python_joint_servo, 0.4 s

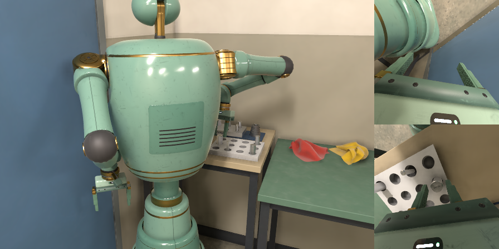R joints 77 83 -108 127 -122 75 -105, 265 -338 923, -13 15 -98, 78 62 -1, 44. L joints -59 0 -8 130 15 -80 29, 33 205 775, 0 0 -100, 0 100 0, 110. Torso joints 407. Base. Camera -1053 256 1448, 90 -29 -31, -31 -95 0
right.servo_j([1.352, 1.447, -1.878, 2.216, -2.128, 1.304, -1.838])
right.gripper.move(0.044)
left.servo_j([-1.027, -0.006, -0.132, 2.268, 0.268, -1.396, 0.501])
left.gripper.move(0.110)
torso.move(0.407)
base.move(0.000, 0.000, 0.000)

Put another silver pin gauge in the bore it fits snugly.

right.servo_j([1.297, 1.414, -1.898, 2.170, -2.144, 1.224, -1.809])
